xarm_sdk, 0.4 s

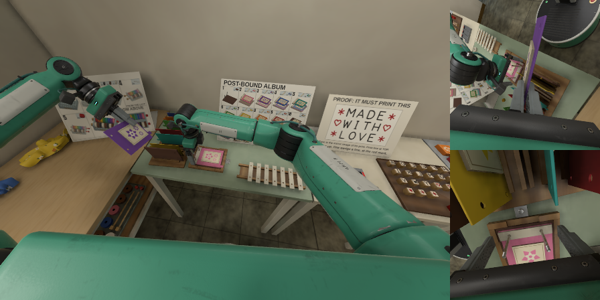R 567 168 841, 1 -2 -100, 99 -10 1, 110. L 526 367 1037, -16 -65 -74, -16 76 -63, 5. Camera 133 8 1391, 64 4 -77, 6 -100 0
right.set_servo_cartesian([566.6, 167.8, 841.4, 179.3, 1.4, 84.2])
right.set_gripper_position(850)
left.set_servo_cartesian([526.1, 366.9, 1037.2, -139.5, -13.2, -179.2])
left.set_gripper_position(37)

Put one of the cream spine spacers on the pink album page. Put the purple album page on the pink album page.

right.set_servo_cartesian([551.1, 164.3, 915.0, 172.3, -0.8, 92.3])
left.set_servo_cartesian([526.6, 362.7, 1037.4, -132.7, -10.6, -194.8])
left.set_gripper_position(0)
